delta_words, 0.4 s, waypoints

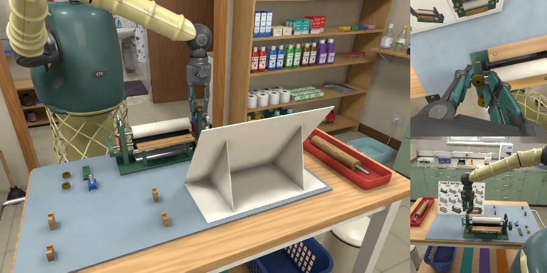R -20 373 964, 0 100 0, -99 0 10, 33. Base. Camera 1439, 0 46 89, 100 0 0

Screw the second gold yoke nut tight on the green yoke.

R right 0 ccw 51 B500500500
